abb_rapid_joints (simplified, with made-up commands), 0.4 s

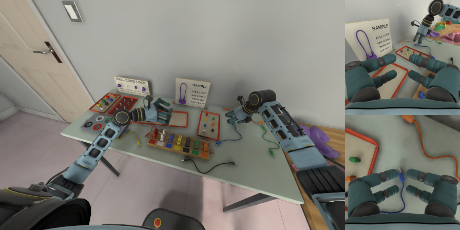R joints 56 28 -43 70 50 -86 95, 638 -224 22, 29 10 -95, 32 -95 0, 13, tips 19 -15 109, 19 15 109, -19 15 109, -19 -15 109. L joints 7 33 -8 117 82 -46 50, 524 111 141, 58 -80 -17, -81 -59 0, 21, tips 19 18 109, 19 -18 109, -19 -19 109, -19 19 109. Torso joints 590. Base. Camera 131 18 513, 69 16 -71, 22 -97 0
T_ROB_R: MoveAbsJ [56.4,28.2,-42.7,69.7,49.8,-85.7,95.4], v10, fine, tool0;
T_ROB_R: g_MoveTo 13.0;
T_ROB_R: Set_thumb [18.7,-14.7,109.1];
T_ROB_R: Set_index [18.6,14.5,109.3];
T_ROB_R: Set_middle [-18.6,14.7,108.5];
T_ROB_R: Set_ring [-18.6,-14.9,109.0];
T_ROB_L: MoveAbsJ [6.9,33.3,-8.2,117.4,82.2,-45.8,49.6], v10, fine, tool0;
T_ROB_L: g_MoveTo 20.6;
T_ROB_L: Set_thumb [18.6,18.5,109.2];
T_ROB_L: Set_index [18.6,-18.4,109.2];
T_ROB_L: Set_middle [-18.6,-18.9,109.2];
T_ROB_L: Set_ring [-18.6,18.9,109.2];
Set_torso [589.8];
Set_base [0.0,0.0,0.0];

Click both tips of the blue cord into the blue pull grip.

T_ROB_R: MoveAbsJ [54.4,27.7,-43.1,67.8,49.0,-82.6,94.1], v60, fine, tool0;
T_ROB_R: g_MoveTo 12.5;
T_ROB_R: Set_thumb [18.7,-14.1,109.1];
T_ROB_R: Set_index [18.6,14.4,109.4];
T_ROB_R: Set_middle [-18.6,14.6,108.6];
T_ROB_R: Set_ring [-18.6,-15.2,109.4];
T_ROB_L: g_MoveTo 20.4;
T_ROB_L: Set_index [18.6,-18.2,109.1];
T_ROB_L: Set_middle [-18.6,-18.8,109.1];
T_ROB_L: Set_ring [-18.6,19.1,109.3];
Set_base [0.0,0.2,0.0];
